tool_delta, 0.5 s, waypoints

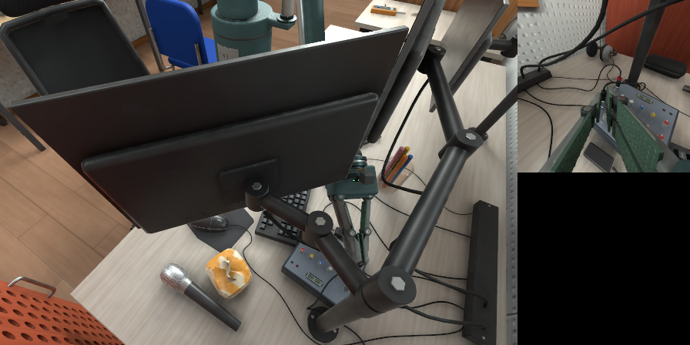R 243 597 206, 5 46 -89, -100 -2 -7, 10. Camera 1424, 0 80 60, 100 0 0

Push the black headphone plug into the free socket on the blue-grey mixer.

R500500500500499500515
